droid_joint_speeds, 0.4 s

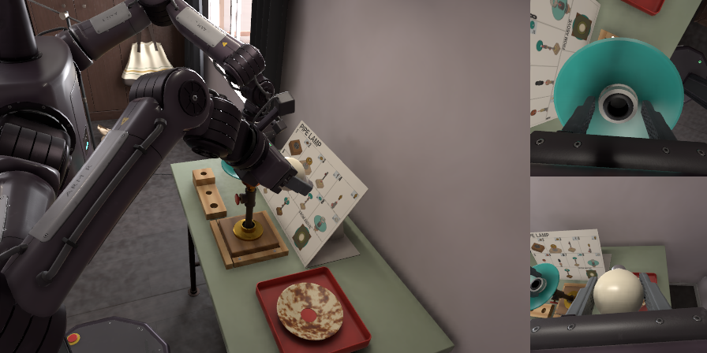R joints 153 91 -117 131 -73 0 -53, 484 -302 475, 74 20 -65, 18 -98 -10, 56. L joints 120 7 -123 83 -65 32 -88, 528 28 294, 0 0 -100, -95 -31 0, 64. Torso joints 778. Base. Camera 225 -786 846, 32 76 -57, 94 -34 7

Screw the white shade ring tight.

[0.00, 0.00, 0.00, 0.00, 0.00, 0.00, 0.00, 0.54, -0.15, 0.06, 0.22, -0.07, -0.24, -0.15, 1.83, 0.42, 0.000, 0.000, 0.000, 0.000]
